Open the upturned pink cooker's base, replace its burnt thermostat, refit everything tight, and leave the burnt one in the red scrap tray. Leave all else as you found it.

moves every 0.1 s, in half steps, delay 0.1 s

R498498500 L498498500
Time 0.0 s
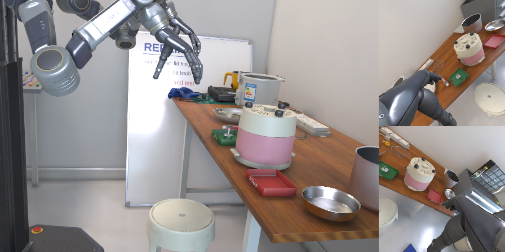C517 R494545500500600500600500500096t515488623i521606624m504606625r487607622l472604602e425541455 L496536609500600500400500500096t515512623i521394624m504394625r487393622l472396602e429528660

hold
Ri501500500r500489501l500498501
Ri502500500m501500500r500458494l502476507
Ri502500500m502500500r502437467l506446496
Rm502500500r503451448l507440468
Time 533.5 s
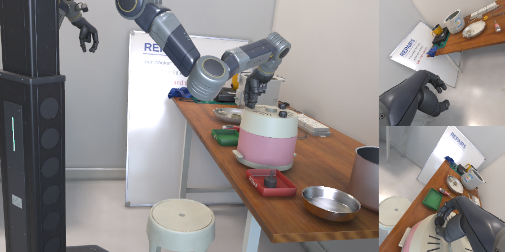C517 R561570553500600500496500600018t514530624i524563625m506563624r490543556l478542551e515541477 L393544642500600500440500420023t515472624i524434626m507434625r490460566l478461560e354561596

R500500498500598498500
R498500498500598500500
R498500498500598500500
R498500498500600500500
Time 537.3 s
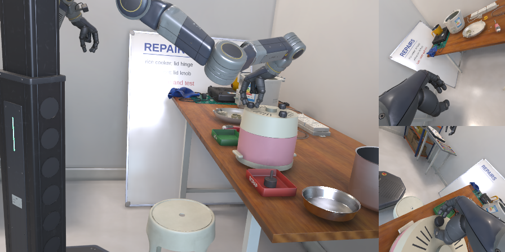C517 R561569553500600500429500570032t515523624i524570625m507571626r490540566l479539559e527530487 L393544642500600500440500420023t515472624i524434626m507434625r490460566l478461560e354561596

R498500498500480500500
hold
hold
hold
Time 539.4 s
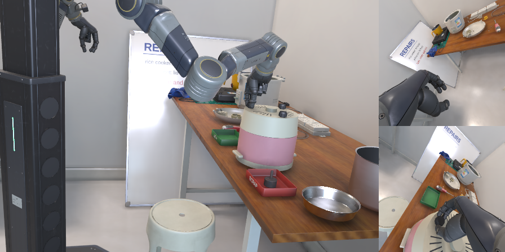C517 R560570553500600499506501600018t515531624i524564625m506564625r491540558l479540552e513541475 L393544642500600500440500420023t515472624i524434626m507434625r490460566l478461560e354561596

R496500499500598500500
R496500499500598498500r500501499l500501499
R496498499500598498500
R496498501498598500500e499528543
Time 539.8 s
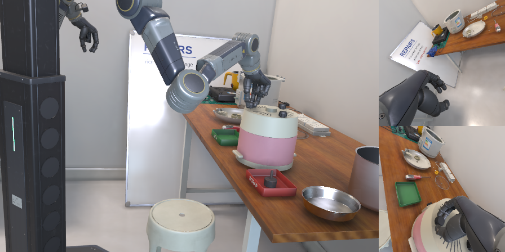C517 R560570553500600500571500570018t515531624i524565625m506563625r490541557l478541551e502550475 L393544642500600500440500420023t515472624i524434626m507434625r490460566l478461560e354561596

R496498501498598500500r500502499
R496498501500598500500
R498498500500600498500e539500571
R498498500498590498500
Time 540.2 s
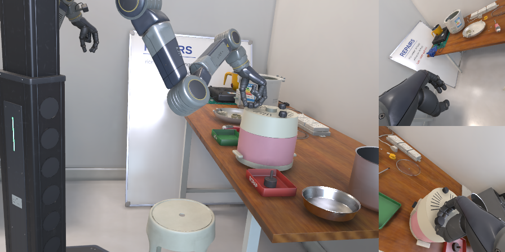C517 R560570553500600501600500504018t515531624i524564625m506563625r490543556l478541551e503555486 L393544642500600500440500420023t515472624i524434626m507434625r490460566l478461560e354561596

R498498500498572500500
R498498500498546500500
R498498500498520500500
hold
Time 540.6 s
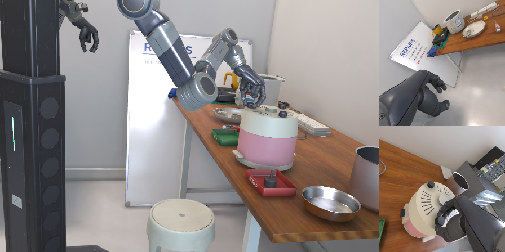C517 R560570553500600500591500460018t515531624i524564625m506563625r490543556l478541551e510554498 L393544643500600500440500420023t515472624i524434626m507434625r490460566l478461560e354561596

hold
hold
R498498498500496500500t501508498i499495499m500496499
R498498498500490500500t500499500i500499500m500499500
R498496498500476500500t500499500i500501500m500501500e495498479
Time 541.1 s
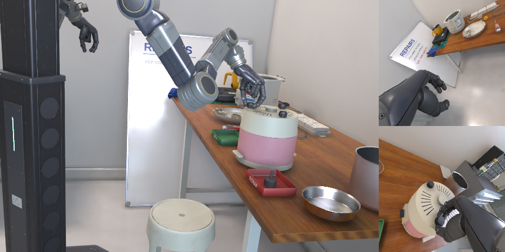C517 R560570553500600500592500460019t515530624i524564625m506563625r490543556l478541551e510554498 L393544642500600500440500420023t515472624i524434626m507434625r490460566l478461560e354561596

R498496498500458500500t500498500i500503500m500503500
R498494498500432500500t500497500i500504500m500504500
R498494498500412500500t500497500m500504500e470500436
R498494498500404500500
